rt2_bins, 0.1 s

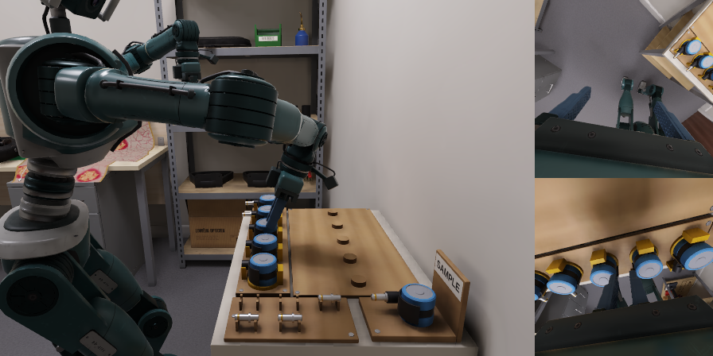R 401 -224 74, -34 16 -93, -42 -91 -1, 20. L 330 217 301, 0 0 -100, 0 -100 0, 110. Base. Camera 104 -907 387, 37 89 -28, 92 -39 -2

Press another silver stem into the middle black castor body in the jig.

0 128 110 128 128 128 128 208 128 128 128 128 128 128 0 128 128 128
